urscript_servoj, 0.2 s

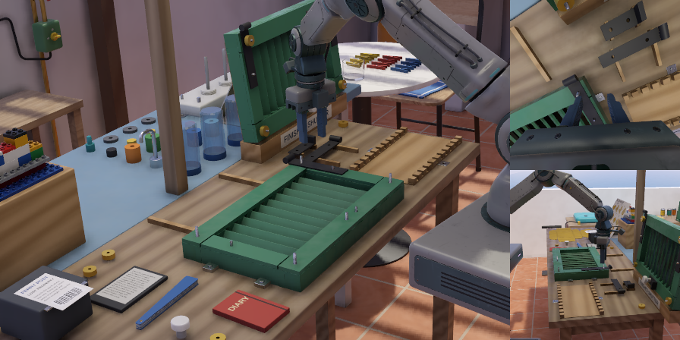R joints -15 48 -35 85 31 57 -18, 638 -77 886, -1 0 -100, -19 -98 0, 43. Torso joints 498. Base. Camera -575 1304 1608, 65 -64 -40, -72 -69 -6
servoj([-0.2552, 0.8449, -0.6133, 1.4903, 0.5409, 0.9864, -0.3132])
rq_move(155)
set_torso([0.498])
set_base([0.000, 0.000, 0.0000])

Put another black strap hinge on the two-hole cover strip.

servoj([-0.1953, 0.9401, -0.6898, 1.3423, 0.6220, 1.0828, 0.0406])
set_base([0.000, 0.000, -0.0003])
